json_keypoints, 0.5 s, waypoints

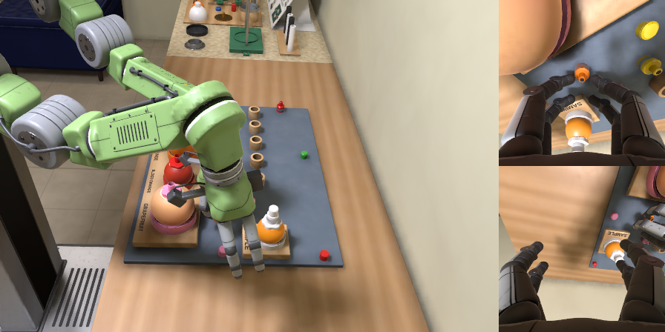R 551 -376 1043, 21 3 -98, -17 99 0, 116, tips 18 -66 147, 18 66 147, -18 66 147, -18 -66 147. L 527 -194 911, 18 -10 -98, 50 87 0, 22, tips 18 20 147, 18 -18 146, -18 -18 146, -18 19 146. Base. Camera 519 -843 1604, 6 76 -65, 100 -3 6
{"right": {"points": [526.4, -379.6, 1160.4, 562.9, -442.6, 1043.2, 539.7, -308.6, 1042.9], "thumb": [18.2, -66.4, 146.8], "index": [18.4, 65.6, 147.0], "middle": [-18.4, 65.7, 146.9], "ring": [-18.4, -65.8, 146.6]}, "left": {"points": [505.4, -181.7, 1028.2, 537.9, -175.6, 910.9, 517.1, -212.0, 910.7], "thumb": [18.4, 19.5, 146.7], "index": [18.4, -18.4, 146.3], "middle": [-18.4, -18.5, 146.4], "ring": [-18.4, 18.8, 146.2]}, "base": [0.0, 0.0, 0.000]}

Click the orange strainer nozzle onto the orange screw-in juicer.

{"right": {"points": [526.3, -379.6, 1160.4, 562.8, -442.5, 1043.3, 539.6, -308.8, 1042.9], "thumb": [18.3, -65.5, 146.8], "index": [18.4, 65.9, 146.9], "middle": [-18.4, 65.4, 147.2], "ring": [-18.4, -65.3, 146.4]}, "left": {"points": [503.5, -180.5, 1028.2, 533.0, -179.7, 910.9, 518.2, -205.5, 910.8], "thumb": [18.4, 11.3, 147.1], "index": [18.4, -12.5, 146.6], "middle": [-18.4, -12.5, 146.7], "ring": [-18.4, 12.8, 146.5]}}
